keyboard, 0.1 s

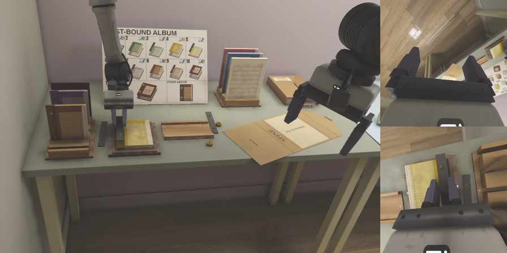R -176 621 947, 14 70 -70, -98 0 -19, 21. L 251 304 488, -17 99 -2, -76 -12 64, 94. Base. Camera 693, 5 54 84, 100 -9 0

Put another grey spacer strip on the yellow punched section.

R> f4 s1 x4
